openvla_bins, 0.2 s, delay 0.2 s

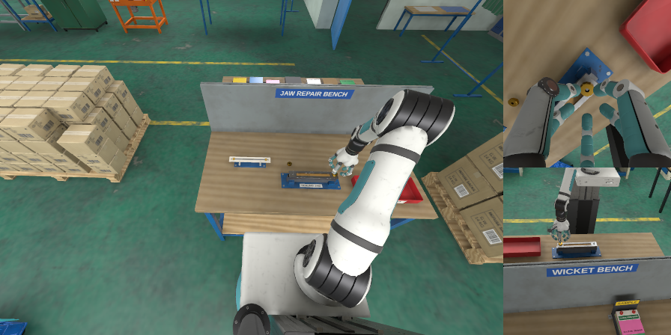R 461 7 964, 0 56 83, -24 80 -54, 41, tips 0 -29 146, 27 -9 146, 16 23 146, -17 23 146, -27 -9 146. Base. Camera 944, 0 -56 -83

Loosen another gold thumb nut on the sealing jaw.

128 135 138 128 128 128 67 128 128 128 128 128 128 128 128 128 128 128 128 128 128 128 128 128 128
